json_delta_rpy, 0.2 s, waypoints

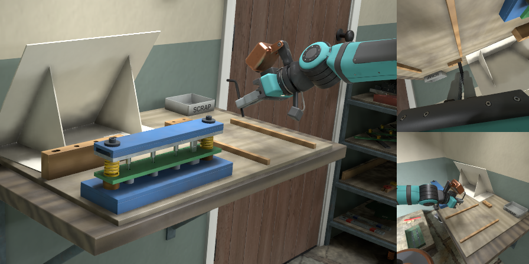R 541 208 133, 67 49 -55, -47 86 18, 6. Base. Camera -734 896 493, 87 -39 -29, -39 -92 7

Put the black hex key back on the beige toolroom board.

{"arm": {"position": {"x": 6.8, "y": -15.4, "z": -12.0}, "rotation": {"roll": 1.2, "pitch": 10.4, "yaw": -3.7}, "grip": 0.00}, "base": {"forward": 0.0, "left": -0.1, "turn_left": 0.0}}
